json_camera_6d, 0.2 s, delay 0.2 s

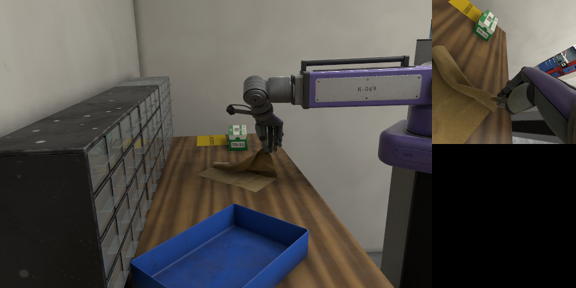R 165 15 1086, 13 96 24, 39 -27 88, 0, tips 15 40 123, 22 51 120, 5 50 124, -12 48 120, -28 50 106. Camera 423, -3 -96 -28
{"arm": {"position": [0.165, 0.015, 1.086], "rotation": [-0.913, 0.021, 0.407, 0.387, -0.271, 0.882], "gripper": 0.000, "thumb": [0.015, 0.040, 0.123], "index": [0.022, 0.051, 0.120], "middle": [0.005, 0.050, 0.124], "ring": [-0.012, 0.048, 0.120], "little": [-0.028, 0.050, 0.106]}}

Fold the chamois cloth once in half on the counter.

{"arm": {"position": [0.151, 0.039, 1.064], "rotation": [-0.881, 0.000, 0.473, 0.455, -0.278, 0.846], "gripper": 0.000, "thumb": [0.017, 0.060, 0.115], "index": [0.020, 0.041, 0.116], "middle": [0.004, 0.044, 0.121], "ring": [-0.012, 0.048, 0.120], "little": [-0.028, 0.050, 0.106]}}
